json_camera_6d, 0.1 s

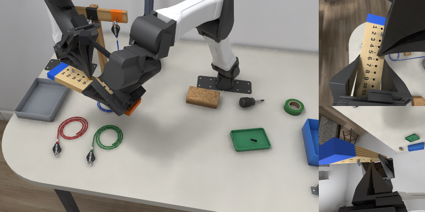R -180 -83 750, 48 88 3, 69 -40 60, 1. L -167 -52 749, -62 38 68, 43 -56 71, 60. Camera 767, 0 -67 -74
{"right": {"position": [-0.180, -0.083, 0.750], "rotation": [-0.542, 0.270, 0.796, 0.690, -0.398, 0.604], "gripper": 0.001}, "left": {"position": [-0.167, -0.052, 0.749], "rotation": [-0.655, -0.732, -0.188, 0.426, -0.563, 0.708], "gripper": 0.060}}

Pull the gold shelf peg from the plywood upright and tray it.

{"right": {"position": [-0.180, -0.083, 0.750], "rotation": [-0.540, 0.269, 0.797, 0.691, -0.399, 0.603], "gripper": 0.000}, "left": {"position": [-0.167, -0.051, 0.750], "rotation": [-0.658, -0.729, -0.189, 0.427, -0.569, 0.703], "gripper": 0.050}}
